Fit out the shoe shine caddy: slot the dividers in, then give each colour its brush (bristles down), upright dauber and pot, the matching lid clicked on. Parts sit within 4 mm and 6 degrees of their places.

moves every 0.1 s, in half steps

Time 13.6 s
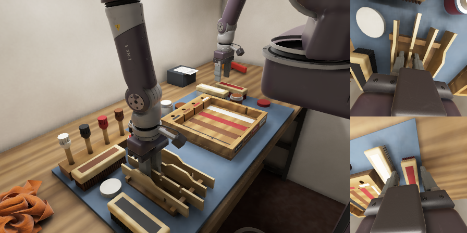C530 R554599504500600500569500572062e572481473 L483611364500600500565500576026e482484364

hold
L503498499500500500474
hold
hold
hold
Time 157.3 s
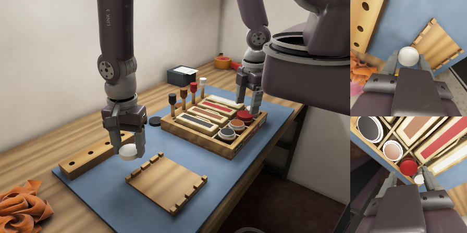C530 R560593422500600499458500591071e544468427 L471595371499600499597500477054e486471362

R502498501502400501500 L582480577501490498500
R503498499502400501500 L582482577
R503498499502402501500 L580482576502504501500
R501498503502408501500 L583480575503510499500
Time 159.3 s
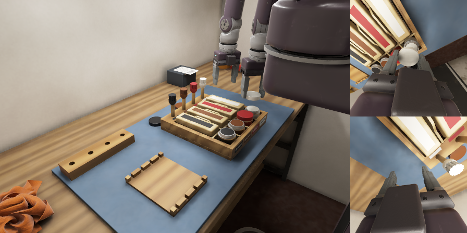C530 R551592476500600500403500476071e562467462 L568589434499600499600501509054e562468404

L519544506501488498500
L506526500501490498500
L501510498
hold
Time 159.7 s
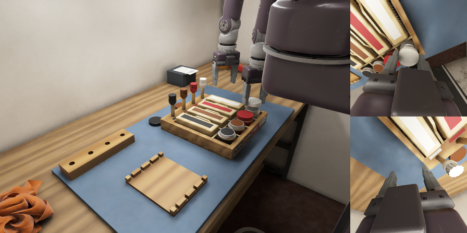C530 R550593476501600500403500475071e562467462 L569595435500600499599500515054e563474406

hold
hold
L501500498
hold
hold
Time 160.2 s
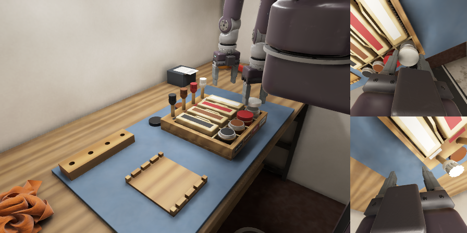C530 R550593476500600500403500475071e562467462 L570595435500600499599500515054e563474406

R501498498
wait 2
R499498496 L499498496
L497498495
R499498496
hold
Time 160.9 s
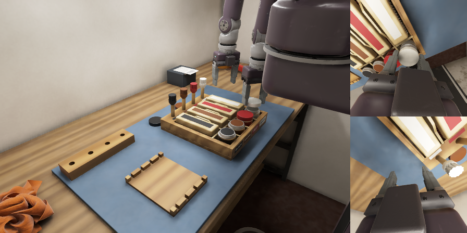C530 R550593476500600500403500475071e562468462 L569595435500600499599500515054e563474406

hold
L502512494
L501526492
L500524494
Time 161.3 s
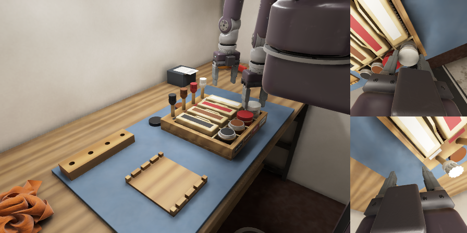C530 R550593476500600500403500475071e562468462 L569599434500600499599500515054e563477407

L501518498
L501514498
L501512496
L501510498
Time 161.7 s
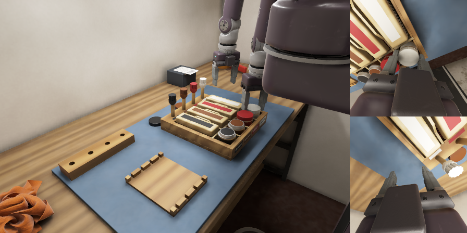C530 R550593475500600500403500475071e562467462 L569601434500600499599500515054e563480408

L499512496
R501498498 L499512496
L499510496
L499500496
L499492496
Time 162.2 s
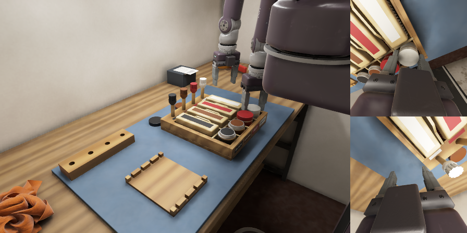C530 R550593475500600500403500475071e562468462 L569601434500600500599500515054e563480408

L499490496
hold
hold
hold
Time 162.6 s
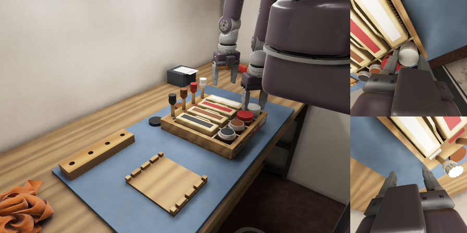C530 R550593475500600500403500475071e562467462 L569600434500600499599500515054e563479407

hold
L501502498
L501506498
L501504498
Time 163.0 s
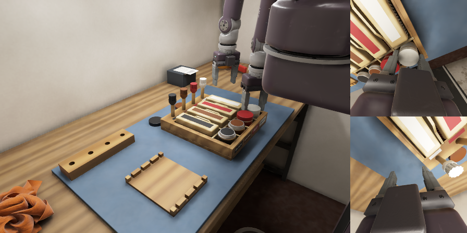C530 R550593476500600500403500475071e562467462 L569601434500600499599500515054e563480408

L501500498502500501510
L501500498502500501504
hold
hold
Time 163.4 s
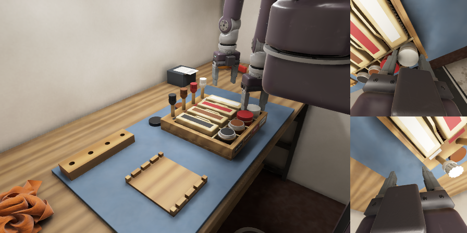C530 R550593476500600500403500475071e562467462 L569602434500600500599500515058e564480407

L501496498
L499484497
L499468497
L499454496500504500500
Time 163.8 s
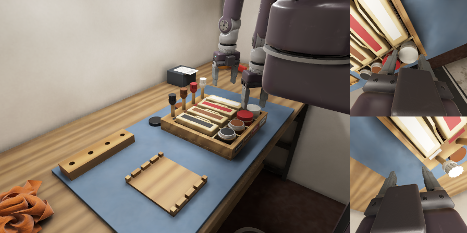C530 R550593476500600500403500475071e562467462 L569597434500600500599500514058e563477407

L492446498500510500513
L471446499500522500500
L446450497498532499500
L430460496498536499500
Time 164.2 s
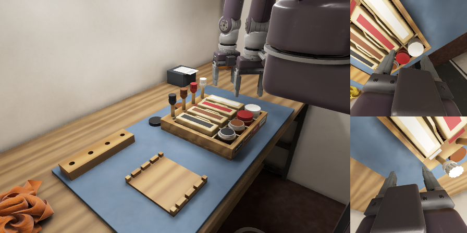C530 R550593475500600500403500475071e562467462 L561585434500600500600500495071e558466404

R498496499 L421472498500538500500
R492492504 L416484498499538502500
R481488513 L415490498499538502500
R459494531 L415492498499538502500
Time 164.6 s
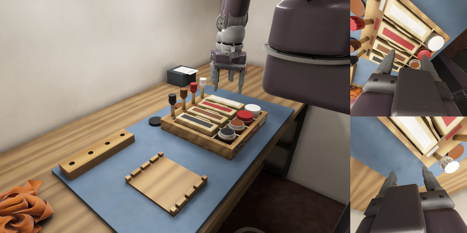C530 R547591478500600500403500475071e561467462 L543582434501600500594499467071e546463403

R437504547 L415492498499538502500
R423512551 L414492500499538502500
R415514542 L414492500500538500500
R409516515501500503500 L415494498502538501500
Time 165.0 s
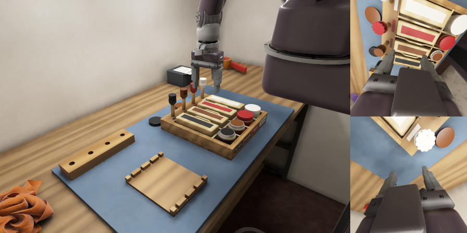C530 R529595488501600499403501475071e556476463 L524580435501600500580499441071e533462401

R408516485 L415496496501540503500
R418516455 L415498496499538502500
R428516430 L413500497499538502500
R439516423 L413500497501538503500
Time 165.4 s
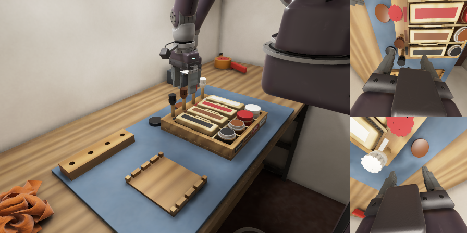C530 R512599478501600500403501475071e547485455 L505580435501600500559499419071e522465399

R451516430 L415500498501538503500
R469516452 L416498500499538502500
R485514474 L416500500499538502500
R495508488 L418510499501538503500
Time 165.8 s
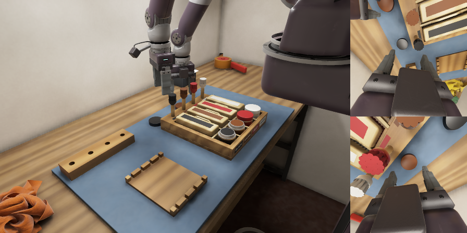C530 R505602469500600500403500475071e542489448 L486581435501600499533499406071e511469397

L425520499502538501500
L446534499502536501500
L469546498499530502500
L485540500499524502500
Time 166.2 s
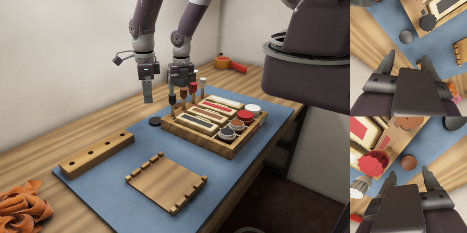C530 R505602469500600500403500475071e542489448 L475589435501600499508499400071e504480396

L496524499501520503500
L501514498501516503500
L503510499502512501500
L500506500502510501500
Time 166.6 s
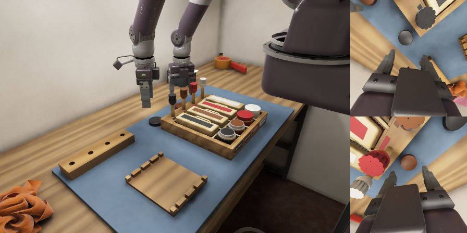C530 R506602469500600500403500475071e542489448 L475592435500600500497500400071e503484397

L501504498500508500500
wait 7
L503498499
hold
hold
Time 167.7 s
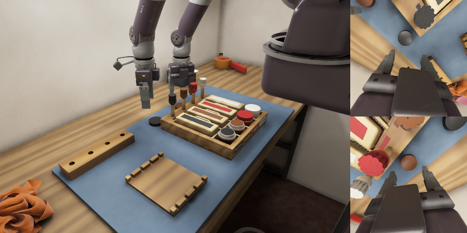C530 R506602469500600500403500475071e542489448 L475593435500600500494500400071e503484397

R499510497
R499524497
R501544496
R501556498
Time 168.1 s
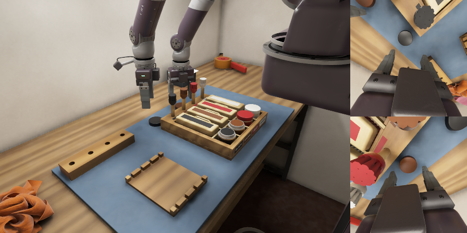C530 R505608469500600500403500475071e541495448 L475593435500600500494500400071e503484397

R501548498
R503528499
R503512499 L503498499
hold
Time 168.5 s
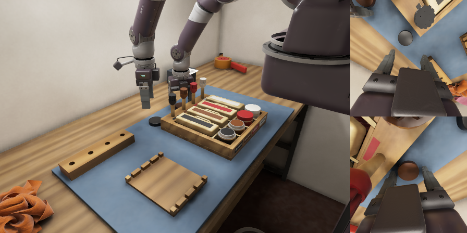C530 R505616469500600500403500475071e542502448 L475593435500600500494500400071e503484397

hold
hold
R501498498500500500460
R501498498500500500460
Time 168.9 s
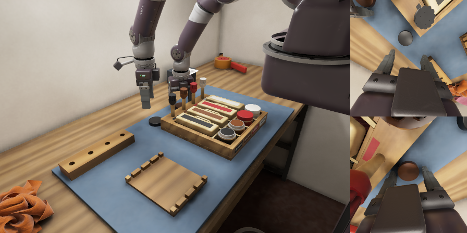C530 R505616469500600500403500475058e542502448 L475593435500600500494500400071e503484397

R501498498500500500460
R503496499500500500490
R503494499500500500490
R500482500500500500490
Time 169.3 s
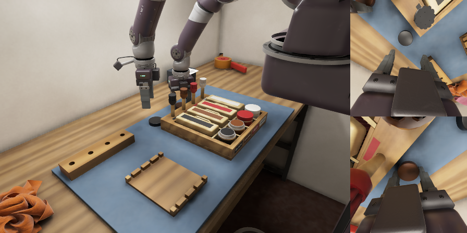C530 R505615469500600500403500475054e542502448 L475593435500600500494500400071e503484397

R501468498
R503456499
R503448497500500500500
R503444497
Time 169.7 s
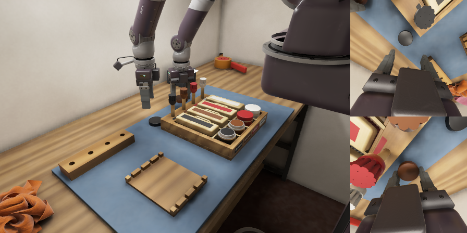C530 R505605469500600500403500475054e542493448 L475593435500600500494500400071e503484397

R503442499500504500500
R502434501500516500500
R503426499498528499500
R502418494498534499500
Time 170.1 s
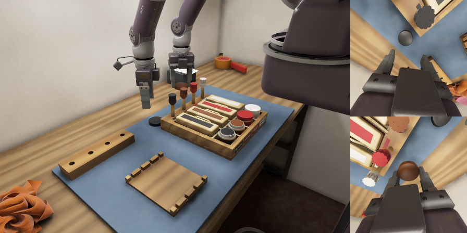C530 R505593469499600500401499486054e543480447 L475593435500600500494500400071e503484397

R504418487499536497500
R512438462499538497500
R519462435498538499500
R522482419498538499500 L501498498
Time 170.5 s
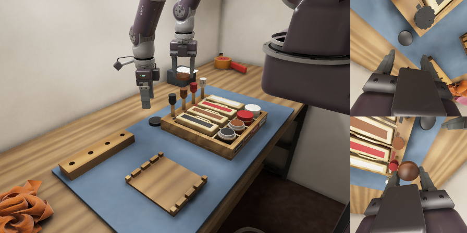C530 R508579459499600500402499519054e545466442 L475593435500600500494500400071e503484397

R526494414498538499500
R526500414498538499500
R524500413498538499500
R526502414498538499500
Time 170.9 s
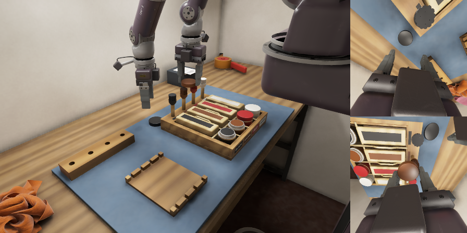C530 R513579441500600501411499546054e545460431 L475593435500600500494500400071e503484397

R526504414498538499500
R526508414498538499500
R528516414498538499500
R533520418498536499500
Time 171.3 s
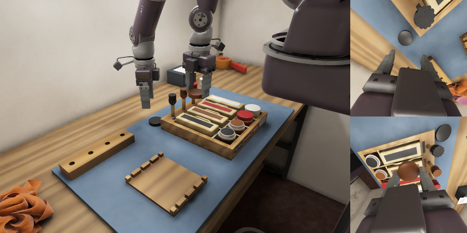C530 R518581425500600501426499567054e544458420 L475593435500600500494500400071e503484397

R541522425497536501500
R559524435497530501500
R576526447498522499500
R589528466498518499500
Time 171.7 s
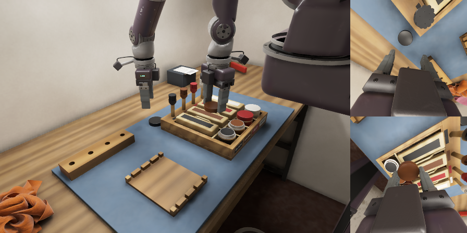C530 R533587410500600500445500583054e543460410 L475593435500600500494500400071e503485397

R595526485500518500500
R585522498500524500500
R566520503498528499500
R543518503498526499500
